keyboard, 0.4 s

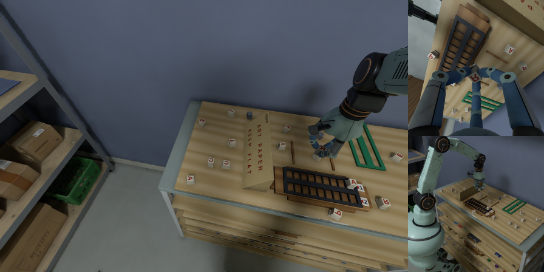R 353 464 323, 1 100 0, 23 0 97, 18, tips 0 -19 146, 12 7 145, -16 10 147. Base. Camera 1490, 0 78 62, 100 0 0

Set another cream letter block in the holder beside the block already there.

> d87 f43 s44 q23 x15
